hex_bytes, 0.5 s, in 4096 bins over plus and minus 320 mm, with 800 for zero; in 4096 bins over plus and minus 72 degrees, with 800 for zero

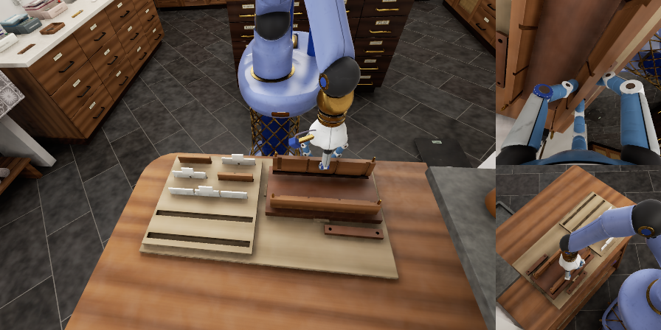R 157 522 417, 2 100 -3, 14 3 99, 31, tips 0 -8 146, 27 16 146, -26 18 145. Base. Camera 610, -7 77 63, 100 8 0

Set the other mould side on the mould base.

7F57F985278A7C2804E19800800800800800800800800800800800800
